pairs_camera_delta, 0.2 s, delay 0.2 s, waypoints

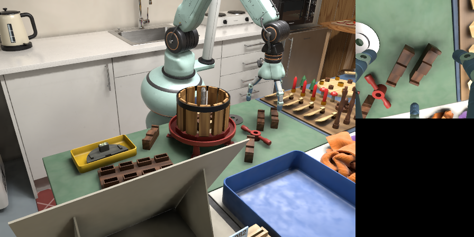R 348 -74 1165, 4 89 46, 97 8 -25, 133, tips 0 -75 146, 64 37 146, -65 37 147. Base. Camera 576, -1 -88 -47

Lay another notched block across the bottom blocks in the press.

position x=+0 y=+46 z=+21 grip=+10 thumb thumb_x=+0 thumb_y=-7 thumb_z=+0 index index_x=+7 index_y=+4 index_z=+0 middle middle_x=-6 middle_y=+4 middle_z=+0 | base forward=+0 left=+0 turn_left=+0.0
